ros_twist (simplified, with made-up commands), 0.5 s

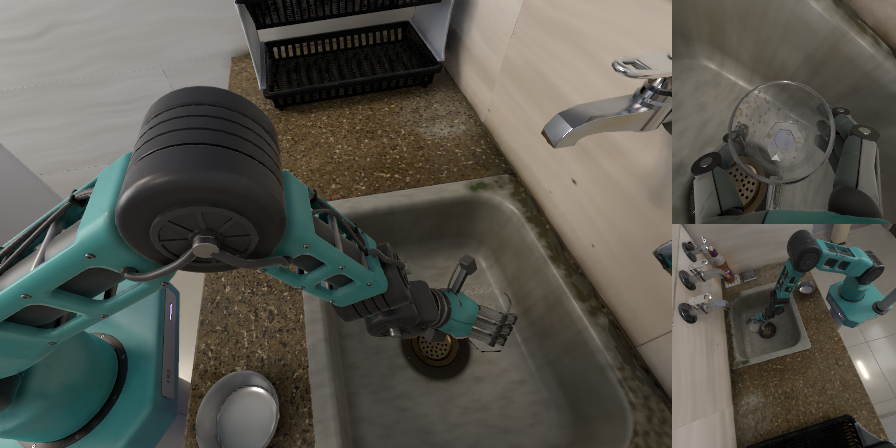R 681 -69 852, 80 -8 -60, 26 -85 46, 69, tips 0 -44 122, 19 40 123, 0 40 123, -19 38 123. Camera 414 -219 1416, 11 60 -79, 96 -27 -8

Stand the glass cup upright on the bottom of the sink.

twist: {linear: {x: 0.017, y: -0.003, z: -0.057}, angular: {x: 0.85, y: -0.01, z: -0.65}}
gripper: {position: 0.055}
thumb: {thumb_x: 0.000, thumb_y: 0.000, thumb_z: 0.000}
index: {index_x: 0.000, index_y: 0.000, index_z: 0.000}
middle: {middle_x: 0.000, middle_y: 0.000, middle_z: 0.000}
ring: {ring_x: 0.000, ring_y: 0.000, ring_z: 0.000}
